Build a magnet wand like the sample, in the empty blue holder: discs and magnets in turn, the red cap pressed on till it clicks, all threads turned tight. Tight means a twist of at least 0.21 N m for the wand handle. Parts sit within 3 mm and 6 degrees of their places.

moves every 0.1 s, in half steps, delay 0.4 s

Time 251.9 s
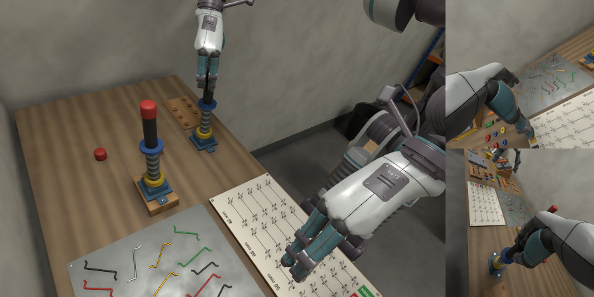C543 R500604426500600500486499401023t521536653i534582655m509577654e547545555 L550597305500600500583500556119t521513652i530370654m506370654e661585261

R501500496501410498500i500499499m500501500
R501500496501402498500t501500500
R501502496502392499500
R501502496502386501500m500501500
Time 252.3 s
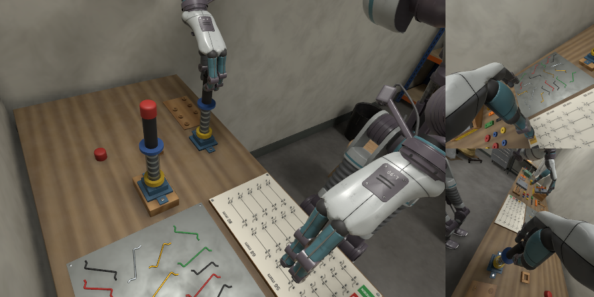C543 R500604426499600499547500412031t521532653i534585655m509582654e535523545 L550597305500600500583500556119t521513652i530370654m506370654e661585260

R501500496502384501500
R502500499504384501500
R502500499504384501500
R502500501504384501500i500499500
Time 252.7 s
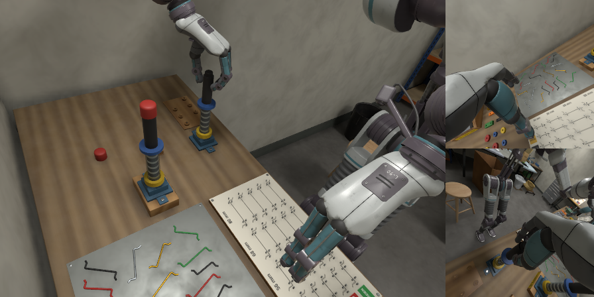C543 R500604426500600499594500466031t521532653i534584654m509582654e521508525 L550597305500600500583500556119t521513652i530370654m506370654e661585261

R502500501504384501500
R502500501504410501500
R502500501504454501500
R499500502
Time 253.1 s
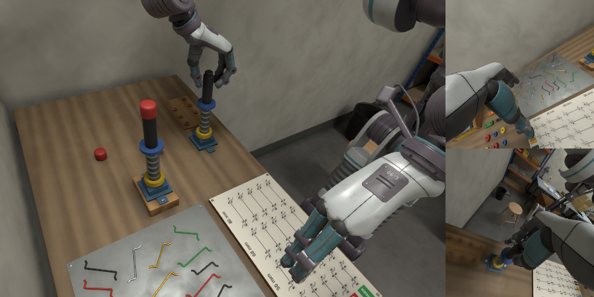C543 R500604425500600498593501538031t521532653i534584654m509583654e511501504 L550597305500600500583500556119t521513652i530370654m506370654e661585260

hold
hold
hold
R501500498500504500500t500502500i500499500m500499500
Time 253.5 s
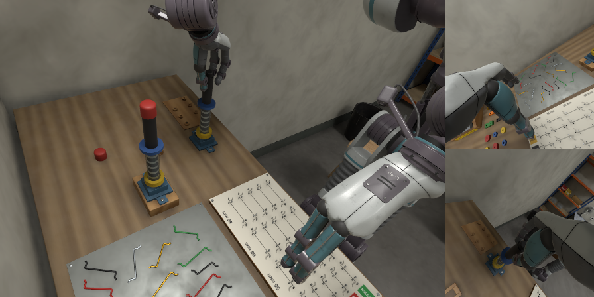C543 R501604425501600500554500584031t521532653i534583654m509583654e509497494 L550597305500600500583500556119t521513652i530370654m506370654e661585260

R501500498500510500500t500505500i500496500m500496500
R500500500500522500500i500496500
R499500502500536500500t500504500i500496500m500496500
R499500502498566499500t500502499i500499500m500501500
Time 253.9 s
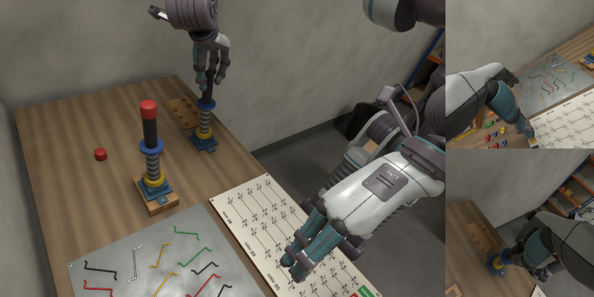C543 R500604425500600500553500585030t521532653i534583654m509583654e509497494 L550597305500600500583500556119t521513652i530370654m506370654e661585261

R499500502498592499500t501507498i499497499m500499499
R497500503500606500500t502512496i499494498m500496498
R498500501500610500500t502514496i499493498m500494498
R499500502498610499500t503514497i499493498m500493498
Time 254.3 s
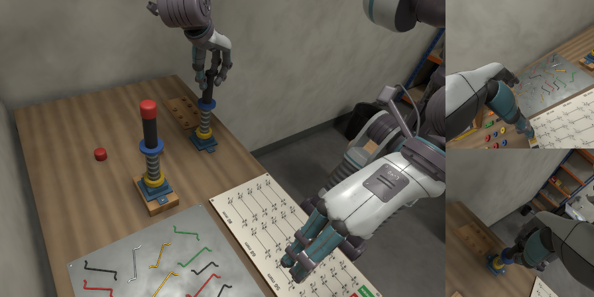C543 R500604425500600500570500572023t521536653i534580655m509579654e509498495 L550597305500600500583500556119t521513652i530370654m506370654e661585260

R499498502498610499500
R499498502498610499500i499492498
R499498502496608499500
R499498502496602501500
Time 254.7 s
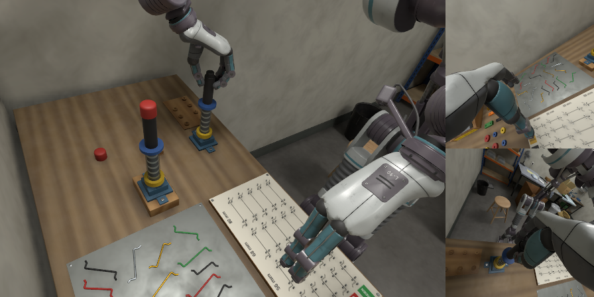C543 R500604425499600501600500503020t521539652i534579654m509579653e513503508 L550597305500600500583500556119t521513652i530370654m506370654e661585260

R501500502498596501500
R501500502498588501500
R502498501498580501500
R501498498498576501500
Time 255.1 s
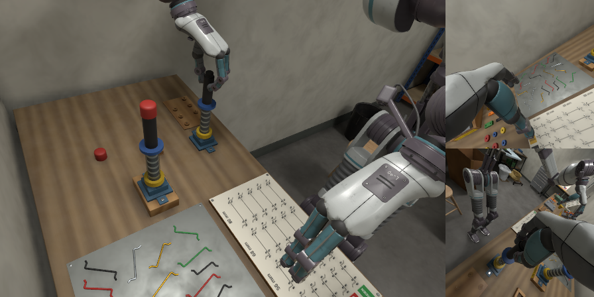C543 R500604426500600501573500432019t521539653i534578654m509579654e524511529 L550597305500600500583500556119t521513652i530370654m506370654e661585260

R501498498498576501500
R501498498498576501500
R501498498499574502500e539578522
R501498498499550502500
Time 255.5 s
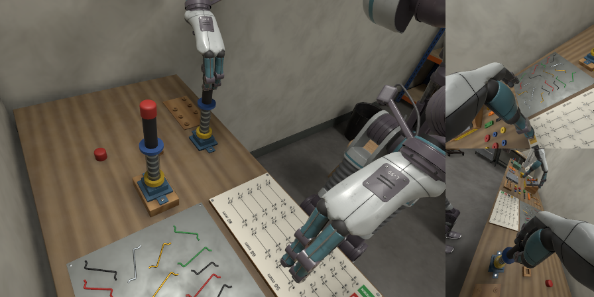C543 R500604426500600501520501402019t521539653i534578654m509579654e538527548 L550597305500600500583500556119t521513652i530370654m506370654e661585260

R499498498499522502500
Rt503512497i498494498m499495498
R498498499499500502500t502508498i499495499m500496499
hold
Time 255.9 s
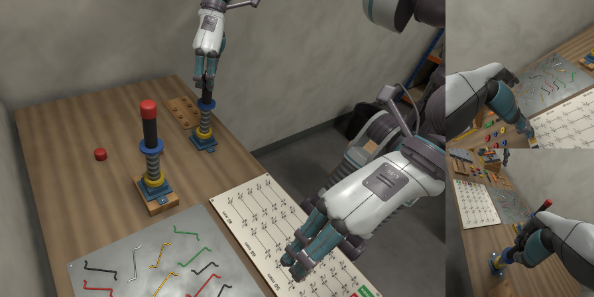C543 R500604426501600500468501405019t521539653i534578654m509579654e548548555 L550597306500600500583500556119t521513652i530370654m506370654e661585260

Rt502507498i499495499m500497499
R502498501500498500500t501503499i499498499m500498499
R502500501500492500500t499500500i499500500m499500500
R500500500500468500500i500501500m500501500
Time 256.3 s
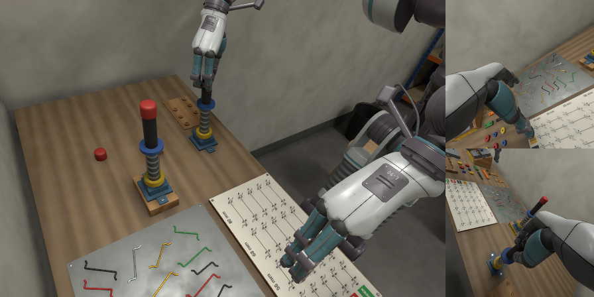C543 R500604426500600500463500407020t521539653i534579655m509579654e550550556 L550597305500600500583500556119t521513652i530370654m506370654e661585260

R500500500500442500500t500499500
R498500499500428500500i500501500m500502500
R498500499501424498500t500498500i500502500m500503500
R498498499501424498500t500494500i500506500m500507500
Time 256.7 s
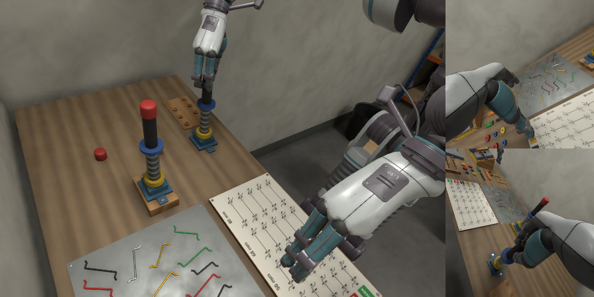C543 R500604426500600500468500405022t521537653i533580655m508579654e550551556 L550597305500600500583500556119t521513652i530370654m506370654e661585260

R499498498500424500500t500493500i500506500
R501500498502418501500
R501502498502408499500
R501502496501400498500
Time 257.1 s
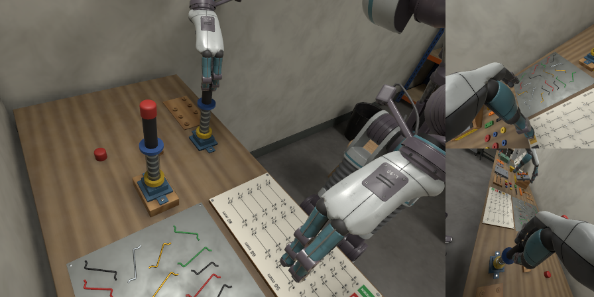C543 R500604426500600500519500402027t521535653i534582655m509582654e542535551 L550597306500600500583500556119t521513652i530370654m506370654e661585260

R501502496501394498500
R501500496502388499500
R501500496502384499500
R503500497504384501500
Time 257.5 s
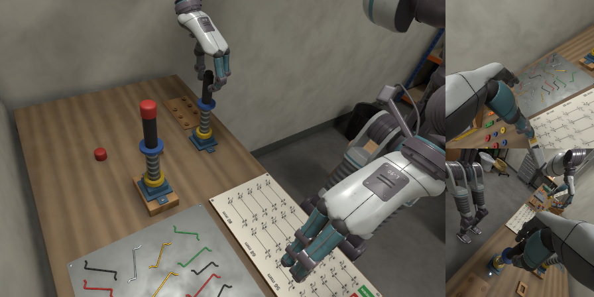C543 R500604426499600500566501425038t521529653i534587655m509587654e529513536 L550597305500600500583500556119t521513652i530370654m506370654e661585260

R502500499504384501500
R502498501504384501500
R502500501502384501500
R502500501502406501500
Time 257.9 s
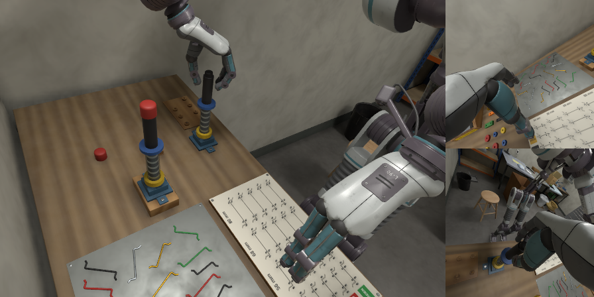C543 R500604425500600498600500505038t521529653i534587655m509587654e515503513 L550597305500600500583500556119t521513652i530370654m506370654e660585260

R502500501503450503500
hold
R499500502502498501500
hold
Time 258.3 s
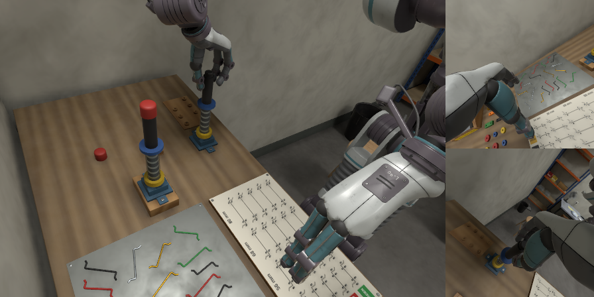C543 R500604425501600498571501571038t521529653i534587655m509587654e510498497 L550597305500600500583500556119t521513652i530370654m506370654e661585260

hold
hold
hold
R500500500500502500500t500504500i500496500m500497500
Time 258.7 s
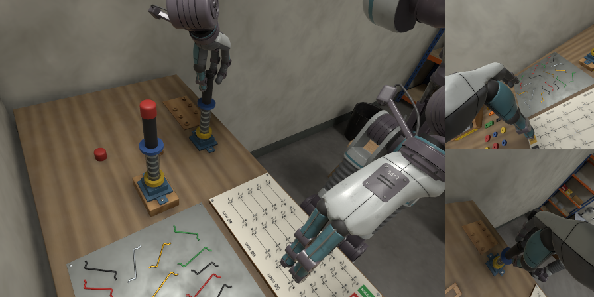C543 R501604425500600500553500585038t521529653i534587655m509587654e509496493 L550597305500600500583500556119t521513652i530370654m506370654e661585260

Rt500506500i500494500m500494500
R498500501500502500500i500494500
R498500501500502500500t500504500i500494500m500495500
R500500500500506500500t500503500m500495500
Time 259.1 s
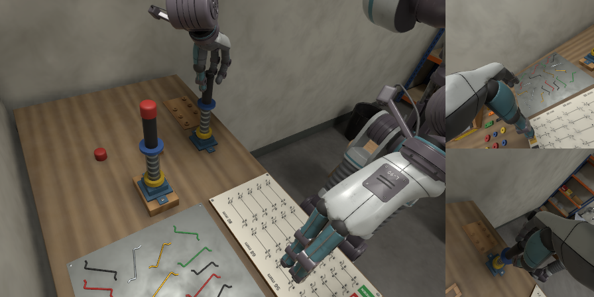C543 R501604425500600500553500585038t521529653i534587655m509587654e509496493 L550597305500600500583500556119t521513652i530370654m506370654e661585260

R500500500500510500500t500499500i500498499m501500500
R500500500500520500500t501505498i499496498m500499499
R500500500500532500500t501512497i499494498m500497498
R500500500500562500500t502516496i499492498m499494498
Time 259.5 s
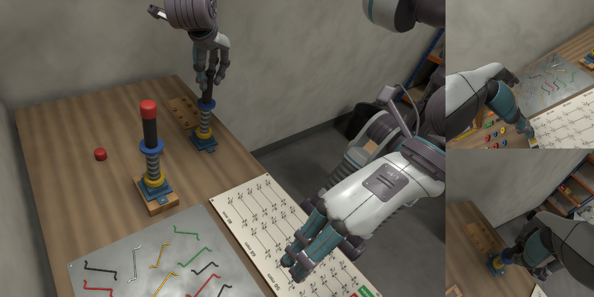C543 R500604425500600500555500584025t521535653i534579655m509580654e509496493 L550597305500600500583500556119t521513652i530370654m506370654e661585260

R500500500498592499500
R497500503498606499500i498490498m500495499
R497500503498610499500t503514497
R499500502498610499500i498490497
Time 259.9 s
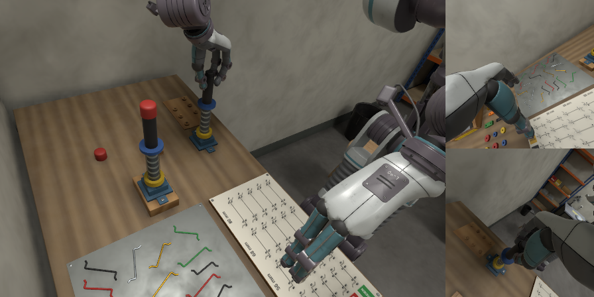C543 R500604425500600500570500572021t520537652i534579654m509578653e509497495 L550597305500600500583500556119t521513652i530370654m506370654e661585260

R499500502498610499500t504515496
R499500502498610499500t504514496
R499500502498608499500t504513497m500497499
R499500502498602501500t504512497i499491498e568556610
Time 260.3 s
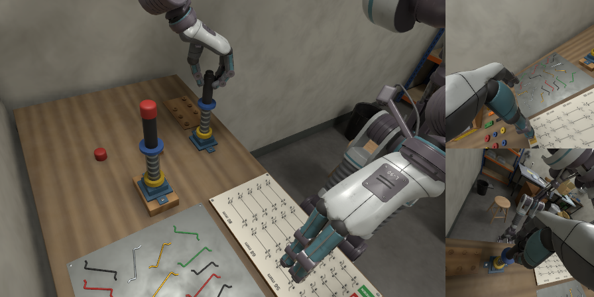C543 R500604425500600500600500503020t520537653i534578655m509576653e513502508 L550597305500600500583500556119t521513652i530370654m506370654e661585260

R501500504498596501500
R501500502498588501500
R502500501498582501500t503511497m500498499
R500500500498576501500t503510498i498493498e565632569
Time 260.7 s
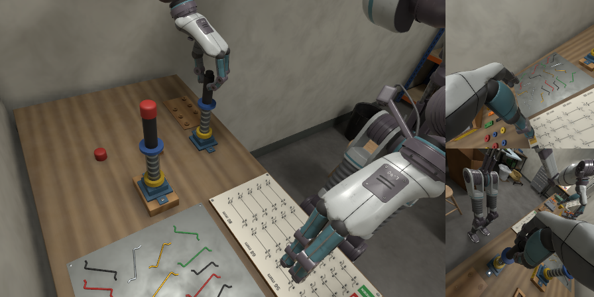C543 R500604426500600501573501432020t520537653i534578655m509576653e524510529 L550597305500600500583500556119t521513652i530370654m506370654e661585260

R501500498498576501500t503509498m500499499
R500500500499576502500
R499498498499574504500t504510498
R499498498499550502500t504511497m500498499
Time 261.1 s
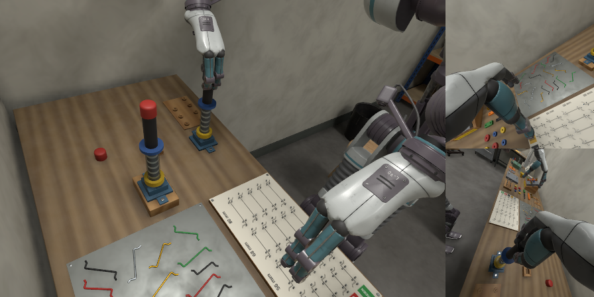C543 R500604426501600501519501402020t521537653i534578655m509576653e538525547 L550597305500600500583500556119t521513652i530370654m506370654e661585261

R501498498499522502500
Ri499492497
Rt504512497i499491497m500497499
Rt503511497i499492497
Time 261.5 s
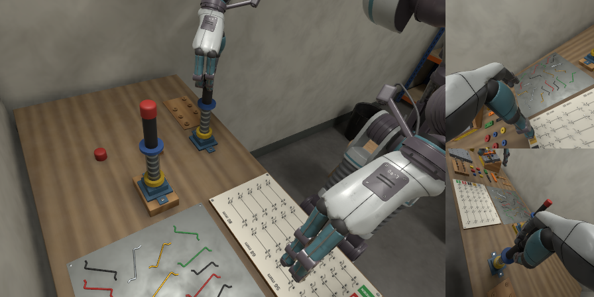C543 R500604426501600500472500404020t521537653i534578655m509577653e548548555 L550597305500600500583500556119t521513652i530370654m506370654e661585260

R500498500500496500500t501504499i499497499m500499500
R500500500500492500500t500499500i499500500m500501500
R500500500500470500500i500501500
R500500500500442500500t500499500i500501500m500501500
R500500500500426500500i500501500m500502500
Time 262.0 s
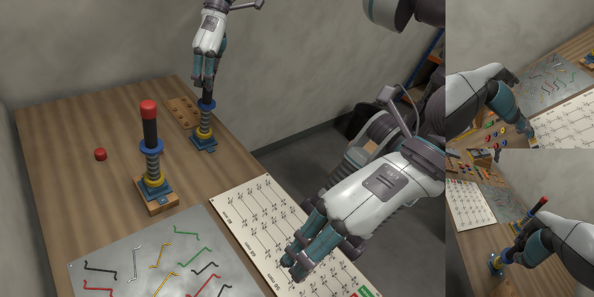C543 R500604426500600500463500407020t521537653i534578655m509576653e550551556 L550597305500600500583500556119t521513652i530370654m506370654e661585260

R500500500500424500500t500498500i500502500m500503500
R498500499500426500500t500497500m500504500
R499500498501426498500t500498500i500502500m500502500
R501500498502420499500
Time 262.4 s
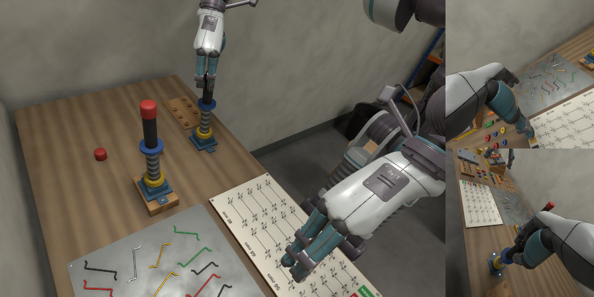C543 R500604426500600500485500401023t521535653i534580655m509577653e547546555 L550597305500600500583500556119t521513652i530370654m506370654e661585261

R501500496501412498500
R501500496501404498500i500501500m500501501
R501502496502394499500
R501502498502388499500m500501501
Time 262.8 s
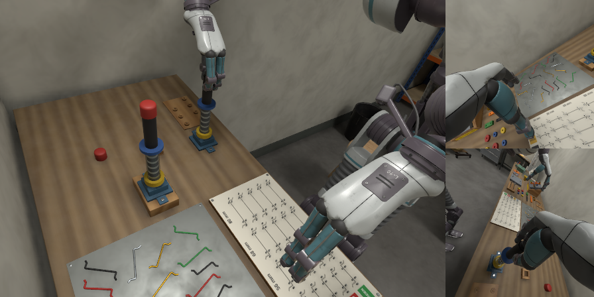C543 R500604426499600500538500408029t521533653i534582655m509581653e536521545 L550597305500600500583500556119t521513652i530370654m506370654e661585261

R503500497502384499500
R502500499502384501500m500501500
R502500499504384501500
R502500501504386501500
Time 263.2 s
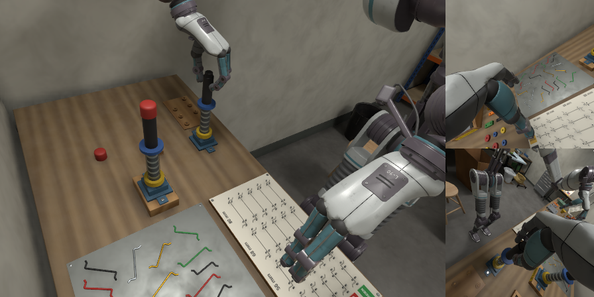C543 R500604426499600499588500453030t521533653i534583655m509582654e522507525 L550597305500600500583500556119t521513652i530370654m506370654e661585261

R502500501504386501500
R500500500501402502500
R500500500501444502500
hold
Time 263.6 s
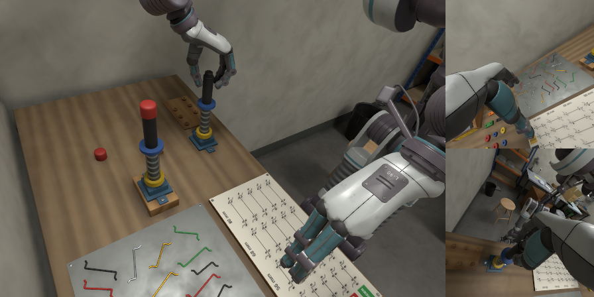C543 R500604425500600498597500524030t521533653i534584655m509583654e512500504 L550597305500600500583500556119t521513652i530370654m506370654e661585260

R499500502502498501500
hold
Rt500502500i500496499m500498500
R500500500502504501500t500504500i500494499m500495500
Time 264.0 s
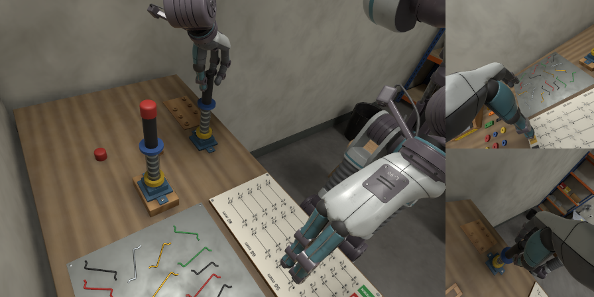C543 R500604425500600499554501584031t521533653i534584655m509583654e509496494 L550597305500600500583500556119t521513652i530370654m506370654e661585261

R502500501500512500500t500504500i500495500
R500500500500526500500t500504500m500496500
R498500501500546500500t501502500i499500500m500500499
R498502501500574500500t502506499i499498499m500499499
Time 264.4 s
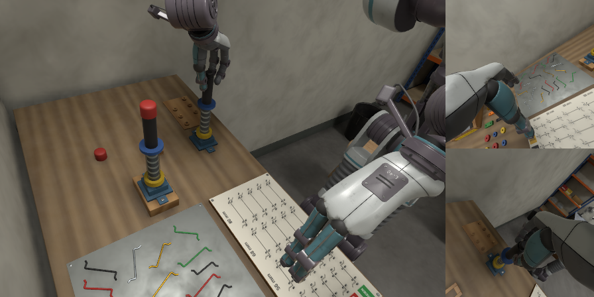C543 R500604425500600499553500585030t521533653i534584655m509583654e509496493 L550597305500600500583500556119t521513652i530370654m506370654e661585261

R499502502500598500500t502510497i499495498m500497498
R499500502498608499500t502512497i499494498m499495499
R499500504498610499500t502512497i499492498m499496499e530528588
R499498504498610499500t503512497
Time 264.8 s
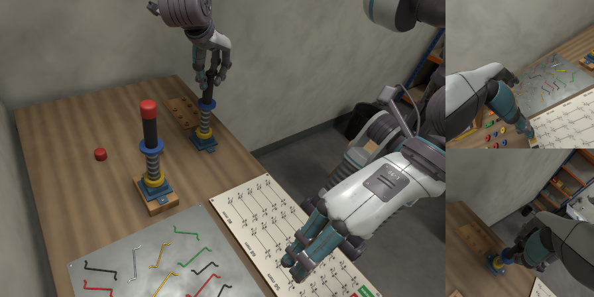C543 R500603425500600500569500573023t520536653i534579655m509578654e509497495 L550597305500600500583500556119t521513652i530370654m506370654e661585261

R499498502498610499500t503514496i498490497m500495498
R499500502498610499500i498489497
R499498502498606499500
R499498502498600501500
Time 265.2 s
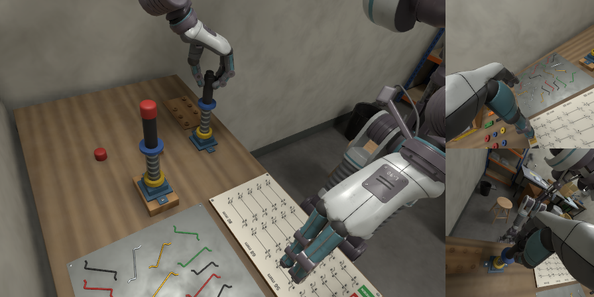C543 R500604425500600500599500517019t520538652i534580654m509576653e514502509 L550597305500600500583500556119t521513652i530370654m506370654e661585261

R501498502498594501500
R501498502498584501500
R502498501498576501500
R501498498498574501500
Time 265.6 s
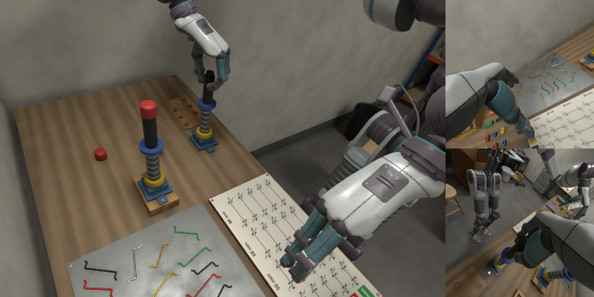C543 R500604426500600501575501434018t520539652i534579654m509575653e525510530 L550597305500600500583500556119t521513652i530370654m506370654e661585261

R501498498498574501500
R501498498499574504500
R499498498499570504500
R499498498499546504500t504514496m500496499
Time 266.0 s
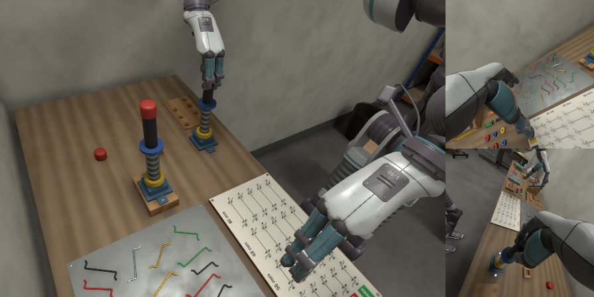C543 R500604426501600501523501403018t520538653i534579654m509575653e539526548 L550597305500600500583500556119t521513652i530370654m506370654e661585261

hold
Rt504512497i499491497m500497499
Rt504509498i499492498m500498500
Rt503507499i499494499m500499500
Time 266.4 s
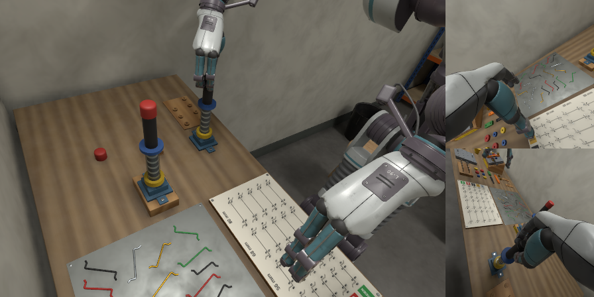C543 R500604426501600500471500404018t520538652i534579654m509575653e549552555 L550597306500600500583500556119t521513652i530370654m506370654e661585261

R502498501500496500500t501503500i499498500
R502498501500488500500t499500500i499500500m500500499
R500500500500464500500i500500499m500501499
R500500500502442501500t500500499i500501499
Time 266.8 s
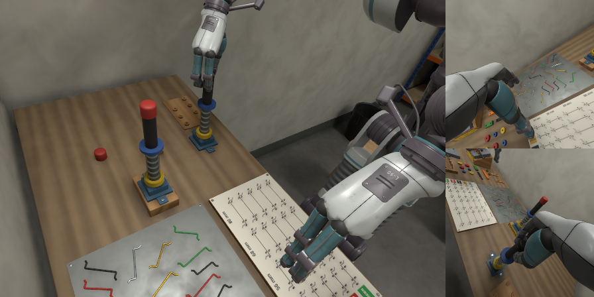C543 R500604425500600499463499407019t521538653i534579655m509575654e550554556 L550597305500600500583500556119t521513652i530370654m506370654e661585261

R498500499501430498500t500500499m500502500
R498500499501430498500t500497499i500503500m500504500e445350461
R498498499500432500500m500504501
R501500498500434500500t500498500
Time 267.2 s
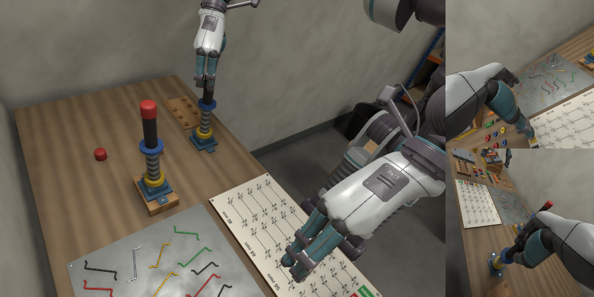C543 R500604426500600500481499402022t520536653i534581655m509576653e549552555 L550597305500600500583500556119t521513652i530370654m506370654e661585261

R499498498501430498500i500499500m500500501
R500500500501418498500i500499500m500501500
R501502498501406498500
R501502496502396499500
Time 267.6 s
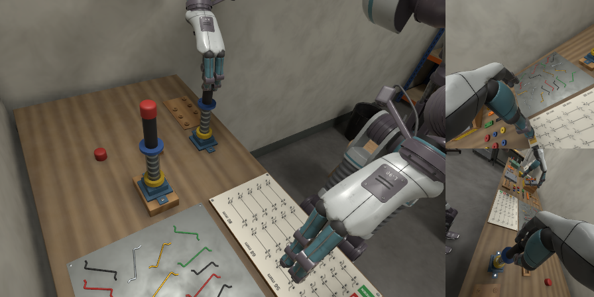C543 R500604426499600500530500405028t520534652i534584654m509580653e539525548 L550597305500600500583500556119t521513652i530370654m506370654e661585260

R501500496502390499500m500501500
R501498496502386501500t501500501
R502500499502384501500m500501501
R502500501504384501500m500501501
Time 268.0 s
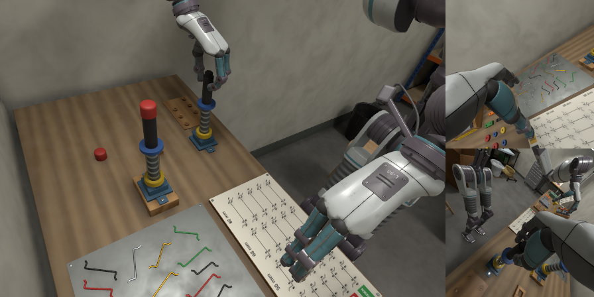C543 R500604426500600499580500440028t520533652i534583654m509581654e526510532 L550597306500600500583500556119t521513652i530370654m506370654e661585260

R502500501504386501500t501500500e472464404
R502500501504386501500
R500498500503392503500
R499500502503430503500
